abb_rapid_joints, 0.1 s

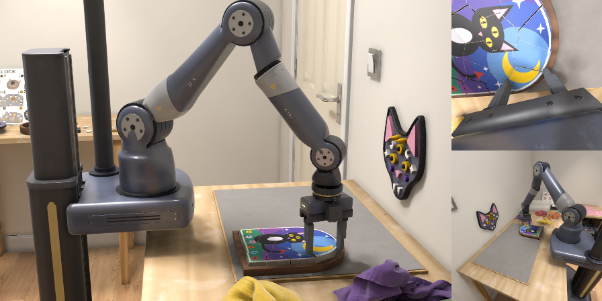R joints 29 53 88 0 39 -130, 462 -223 51, 0 0 -100, 98 19 0, 68. Torso joints 537. Base. Camera 89 -1400 611, 12 96 -26, 99 -13 -1
MoveAbsJ [29.0,53.0,88.3,0.1,38.7,-130.0], vmax, fine, tool0;
g_MoveTo 68.1;
Set_torso [537.4];
Set_base [0.0,0.0,0.0];

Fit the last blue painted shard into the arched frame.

MoveAbsJ [29.1,53.1,88.3,0.1,38.7,-129.5], vmax, fine, tool0;
g_MoveTo 83.4;
Set_base [-0.2,0.0,0.0];
